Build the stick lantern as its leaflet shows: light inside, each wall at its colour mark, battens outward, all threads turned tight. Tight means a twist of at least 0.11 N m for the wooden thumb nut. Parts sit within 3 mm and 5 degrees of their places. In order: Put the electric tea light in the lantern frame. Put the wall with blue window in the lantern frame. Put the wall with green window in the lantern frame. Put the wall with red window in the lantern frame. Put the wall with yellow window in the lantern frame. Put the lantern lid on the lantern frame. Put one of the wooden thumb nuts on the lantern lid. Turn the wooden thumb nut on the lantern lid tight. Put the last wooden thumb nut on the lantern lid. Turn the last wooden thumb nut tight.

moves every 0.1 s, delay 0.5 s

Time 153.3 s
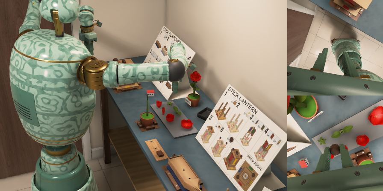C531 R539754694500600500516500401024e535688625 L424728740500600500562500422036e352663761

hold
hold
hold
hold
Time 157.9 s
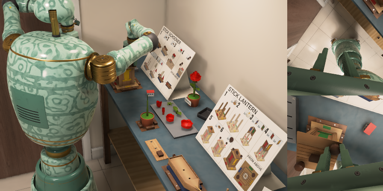C531 R487750754498600500575501434024e509686685 L404728740500600500576500435036e333663749

R500501499499556500500e501508500
R500501499498556500500
R500501499498556500500
R500501499499556500500
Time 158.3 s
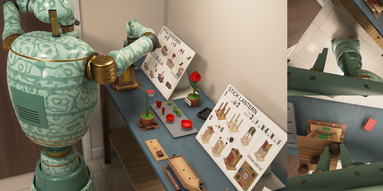C531 R487750754498600500551501414024e509687685 L404728740500600500576500435036e333663749

R500501499499555500500
R500501499498555500500
R500501499498555500500e500511499
R499501499499556500500
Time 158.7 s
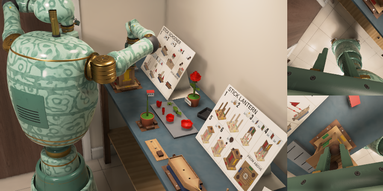C531 R487750754498600500472499404024e509689685 L404728740500600500576500435036e333663749

R499501499499553500500
R499501499499541501500
R499501499499527501500
R499501499499520500500
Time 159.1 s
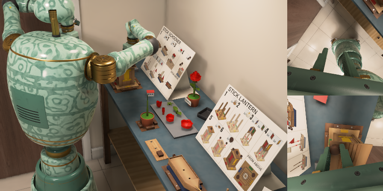C531 R487750754498600500411498454024e510692685 L404728740500600500576500435036e333663749

R499501499499518500500
R499501499499518501500
R499501499500521500500
R499501499500533500500
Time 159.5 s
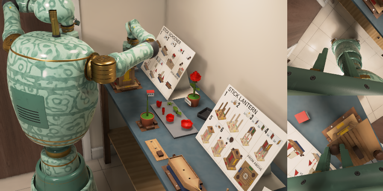C531 R487750754498600500401498516024e510695685 L404728740500600500576500435036e333663749

R499501499499547500500
R499501499499554501500
R499501499499555501500
R499501499499556500500e497513501
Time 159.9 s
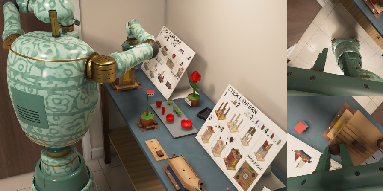C531 R487750754498600500408498540024e510696685 L404728740500600500576500435036e333663749

R499501499498556500500
R499501499498555501500e498506501
R499501499499555501500
R499501499499555500500e499501500
